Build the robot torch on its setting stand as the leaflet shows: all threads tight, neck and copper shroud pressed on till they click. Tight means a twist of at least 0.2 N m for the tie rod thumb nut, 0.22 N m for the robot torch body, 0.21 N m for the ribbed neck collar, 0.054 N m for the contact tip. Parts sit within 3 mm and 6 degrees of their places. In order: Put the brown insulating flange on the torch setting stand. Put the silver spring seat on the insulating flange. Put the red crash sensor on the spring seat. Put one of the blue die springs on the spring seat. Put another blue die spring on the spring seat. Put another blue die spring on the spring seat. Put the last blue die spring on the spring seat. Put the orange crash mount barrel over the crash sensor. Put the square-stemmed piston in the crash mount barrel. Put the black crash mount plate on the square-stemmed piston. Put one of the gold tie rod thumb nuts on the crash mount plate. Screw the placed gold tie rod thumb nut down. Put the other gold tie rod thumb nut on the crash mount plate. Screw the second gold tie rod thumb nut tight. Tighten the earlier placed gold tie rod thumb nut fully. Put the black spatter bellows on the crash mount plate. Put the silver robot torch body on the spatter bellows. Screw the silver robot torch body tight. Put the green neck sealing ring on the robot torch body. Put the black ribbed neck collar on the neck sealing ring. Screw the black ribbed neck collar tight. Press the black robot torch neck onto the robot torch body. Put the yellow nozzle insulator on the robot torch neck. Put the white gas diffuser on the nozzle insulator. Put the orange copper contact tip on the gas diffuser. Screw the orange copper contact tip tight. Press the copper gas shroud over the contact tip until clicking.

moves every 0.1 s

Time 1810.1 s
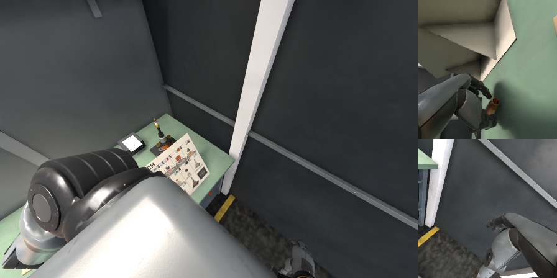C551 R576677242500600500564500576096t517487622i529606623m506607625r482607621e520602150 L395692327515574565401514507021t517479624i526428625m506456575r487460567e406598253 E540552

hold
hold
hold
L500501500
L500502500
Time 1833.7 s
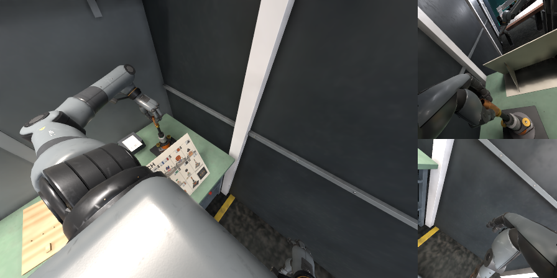C551 R576677242500600500564500576096t517487622i529606623m506607625r482607621e520602150 L428629384503600498403503526015t517468623i525437624m506437624r486457556e401568309 E540552

L500504499
L500503500
L500502500
L501501500
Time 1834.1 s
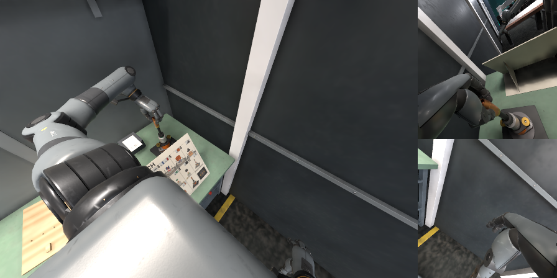C551 R576677242500600500564500576096t517487622i529606623m506607625r482607621e520602150 L428630384503600498403503526015t517468623i525437624m506437624r486457556e401569309 E540552

hold
L500501500
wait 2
Lt502486496i500507498m500507497r500500501
Lt503476491i499512496m500511495
Lt504472489i499514495m500513494
Li499515495m500514494
L500501500
hold
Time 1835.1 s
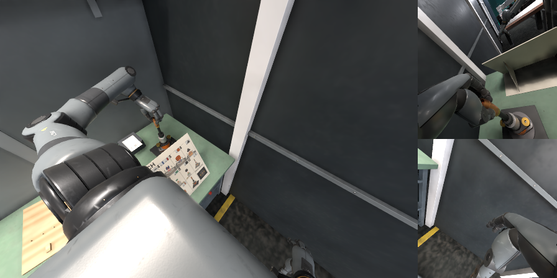C551 R576677242500600500564500576096t517487622i529606623m506607625r482607621e520602150 L428630384503600498403503526013t517467623i525438624m506438624r486457557e401569309 E540552

hold
L500502500
L500504500
L500505500
L500507500
L499508500
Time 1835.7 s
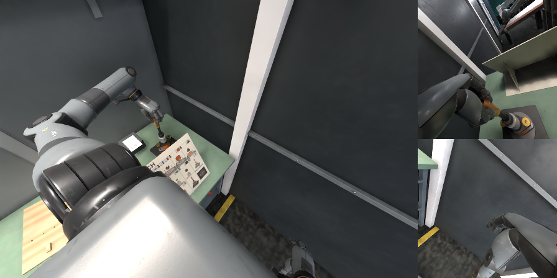C551 R576677243500600500564500576096t517487622i529606623m506607625r482607621e520602151 L428631385503600499404503526013t517467623i525438624m506438623r486457557e402569309 E540552

L499509500
L499510500
hold
L498510500
L498511500
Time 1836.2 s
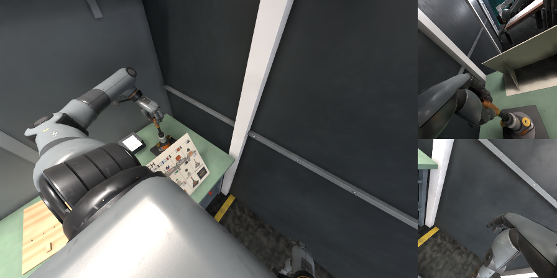C551 R576677243500600500564500576096t517487622i529606623m506607625r482607621e520602151 L428631385503600499404503526013t517467623i525438624m506438623r486457557e402570310 E540552

L498512500t504471487i499513495m500512495r500500499
hold
L498512500
L498513500
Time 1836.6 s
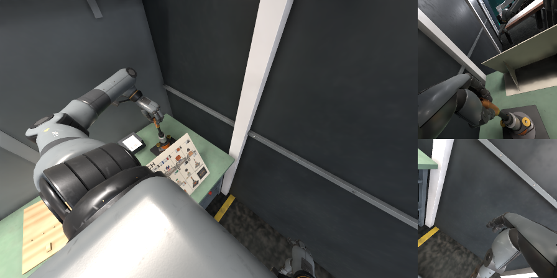C551 R576677243500600500564500576096t517487622i529606623m506607625r482607621e520602151 L428632385503600499404503526013t517467623i525437624m506438623r486457556e402570310 E540552

L498513500
L498513500
L498513500
L498513500
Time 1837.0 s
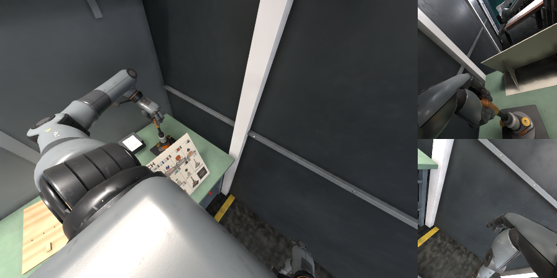C551 R576677243500600500564500576096t517487622i529606623m506607625r482607621e520602151 L428633385503600499404503526013t517467623i525437624m506437623r486457556e402570310 E540552

Le501501500
L498513500
L498513500
L498513500
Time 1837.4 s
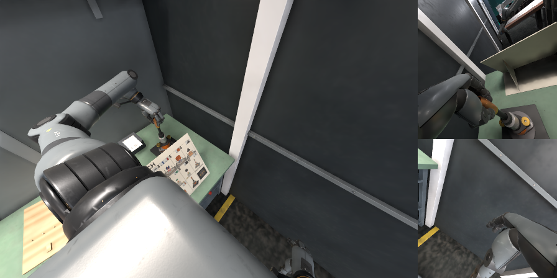C551 R576678243500600500564500576096t517487622i529606623m506607625r482607621e520602151 L428634385503600499404503526013t517467623i525437624m506438623r486457556e402571310 E540552

L498512500
L498513500
L498513500
L498513500
L498514500
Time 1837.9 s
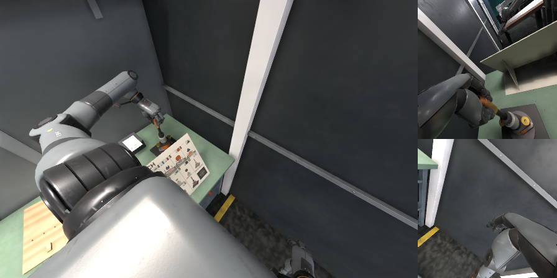C551 R576678243500600500564500576096t517487622i529606623m506607625r482607621e520602151 L428635385503600499404504526013t517467623i525437624m506438623r486457556e402571310 E540552

hold
L498513500
hold
L498513499
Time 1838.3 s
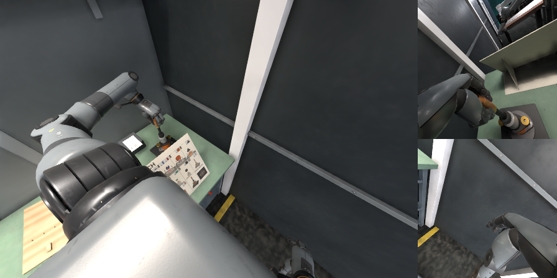C551 R576678243500600500564500576096t517487622i529606623m506607625r482607621e520602151 L428636385503600499404504526013t517467623i525437624m506438623r486457556e403572311 E540552

hold
L498513500
L498513500
L498513500
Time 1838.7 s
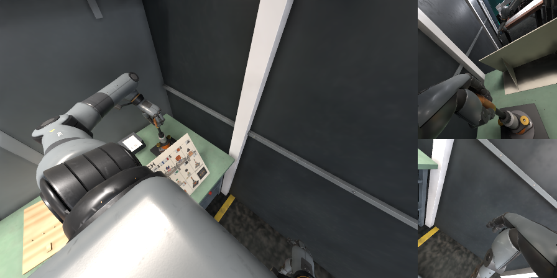C551 R576678243500600500564500576096t517487622i529606623m506607625r482607621e520602151 L428637385503600499403504526013t517467623i525437624m506438623r486457556e403572310 E540552

L498512500
L498512500
hold
hold
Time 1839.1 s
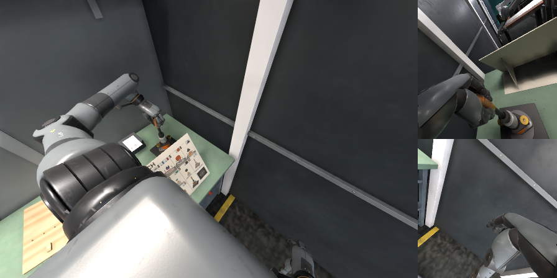C551 R576678243500600500564500576096t517487622i529606623m506607625r482607621e520602151 L428637385503600499403503526013t517466623i525437624m506438623r486457556e403572311 E540552

hold
L498508500
L498506499
hold
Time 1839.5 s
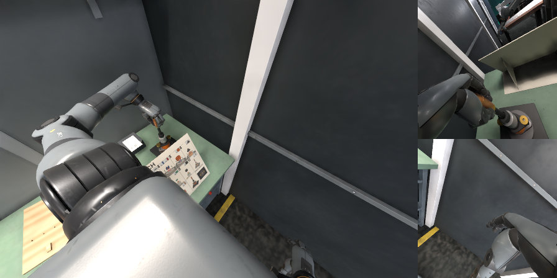C551 R576678243500600500564500576096t517487622i529606623m506607625r482607621e520602151 L428637384503600499403503526013t517466623i525437624m506438623r486457556e403572310 E540552

L499506500
hold
hold
L499502500500500500500
L499499500
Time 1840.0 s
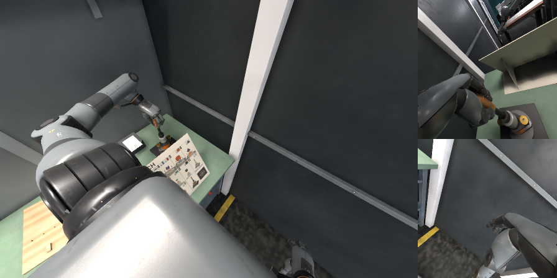C551 R576678242500600500564500576096t517487622i529606623m506607625r482607621e520602150 L428637384503600499403503526013t517466623i525437624m506437623r486457556e403572309 E540552

L499499500
hold
hold
hold
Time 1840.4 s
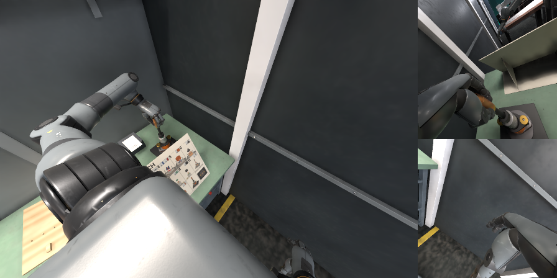C551 R576678242500600500564500576096t517487622i529606623m506607625r482607621e520602150 L428637384503600499403503526013t517466623i525437624m506437624r486457556e403572309 E540552

hold
L500499500
L500498500
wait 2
Lt502485495i499507498m500507497
Lt500499500i500501500m500501500
Lt500501500i500499500m500499500
Lt500501500i500498500m500498500
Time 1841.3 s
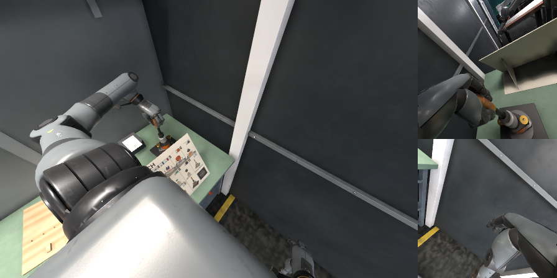C551 R576678242500600500564500576096t517487622i529606623m506607625r482607621e520602150 L428636384503600499403504526016t517469623i525435624m506436624r486457556e403572309 E540552

Lt500501500i500498500m500498500
Lt500502500i500498500m500498500
Lt500510500i501492500m500491500r500502504
Lt500515500i501487500m500486500r500503506
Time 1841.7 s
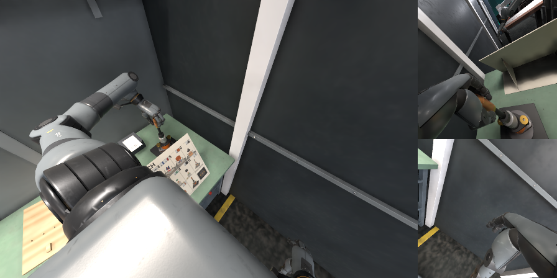C551 R576678242500600500564500576096t517487622i529606623m506607625r482607621e520602150 L428636384503600499403503526029t517475623i526429624m506429624r487458558e403572309 E540552

Lt500512500i501490500m500490500r500502508
Li500496500
Lr500500504
hold
hold
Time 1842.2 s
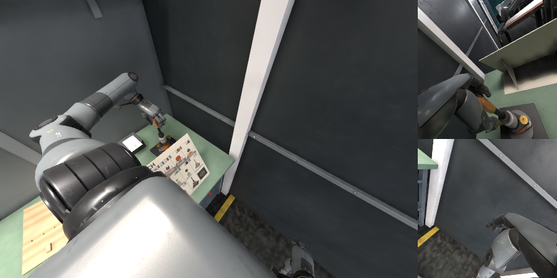C551 R576678242500600500564500576096t517487622i529606623m506607625r482607621e520602150 L428636384503600499403503526046t517484623i526422624m506422624r487460566e403572309 E540552

Lr500500501
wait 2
L500496500t500506500i501494500m500495500
L500491500t500511500i501489500m500489500
L500484500t500516500i501484500m500485500
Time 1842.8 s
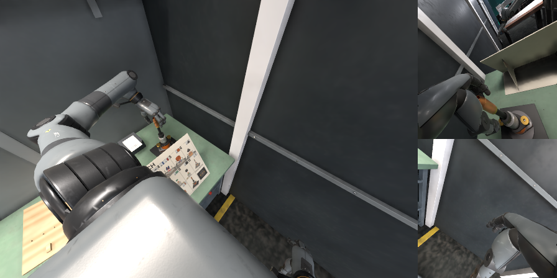C551 R576678242500600500564500576096t517487622i529606623m506607625r482607621e520602150 L428634384503600499403503526062t517492623i527414625m506414624r487460567e402571309 E540552

L500478500t500517500i502483500m500483500e495487498
L500473499t500517499i502484499m500483500
L500470499t500512498i501489499m500487500
L498473497
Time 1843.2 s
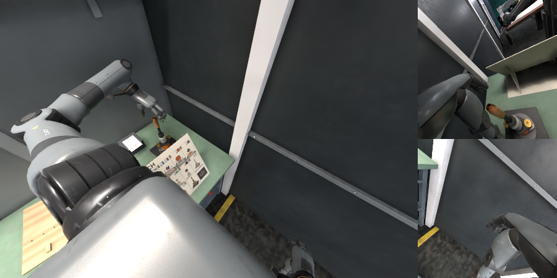C551 R576678242500600500564500576096t517487622i529606623m506607625r482607621e520602150 L428621384503600499403503526096t517511622i529394624m506394625r487460567e400565308 E540552

L494478493
L487485484
L480492475
L473498467e484499467
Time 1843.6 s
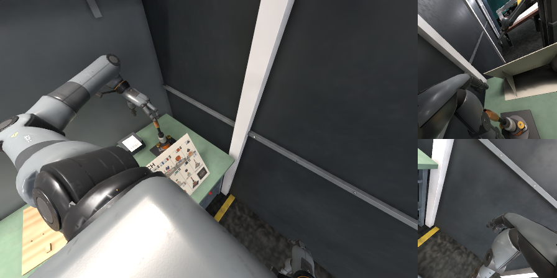C551 R576678242500600500564500576096t517487622i529606623m506607625r482607621e520602150 L421616375503600499403503526096t517512622i529396624m506393625r487460567e395563300 E540552

L469503462e485502465
L469507462e488505465
L472510466e491504468
L477511473e494502476
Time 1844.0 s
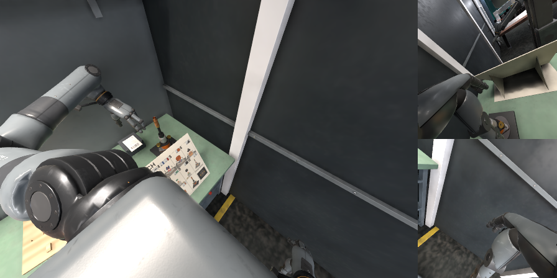C551 R576678242500600500564500576096t517487622i529606623m506607625r482607621e521602150 L408619360503600500403503526096t517512622i529396624m506393625r487460567e390565285 E540552

L484509481
L492506490
hold
hold
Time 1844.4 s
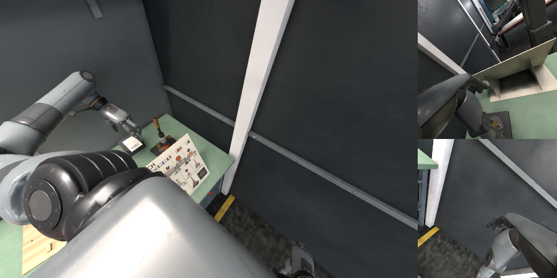C551 R576678242500600500564500576096t517487622i529606623m506607625r482607621e520602150 L405621356503600499403503526096t517512622i529396624m506393625r487460567e389565280 E540552

hold
hold
hold
hold
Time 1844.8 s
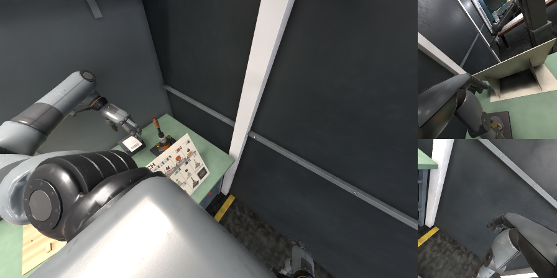C551 R576678242500600500564500576096t517487622i529606623m506607625r482607621e520602150 L405621356503600499403503526096t517512622i529396624m506393625r487460567e389565280 E540552

hold
hold
hold
hold
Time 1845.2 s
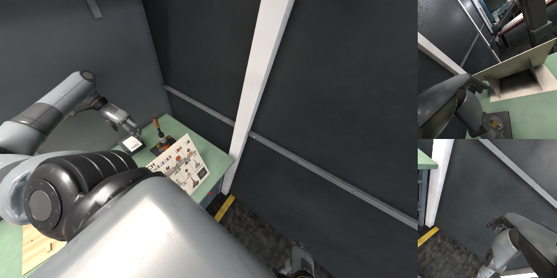C551 R576678242500600500564500576096t517487622i529606623m506607625r482607621e520602150 L405621356503600499403503526096t517512622i529396624m506393625r487460567e389565280 E540552

hold
hold
hold
hold
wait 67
done
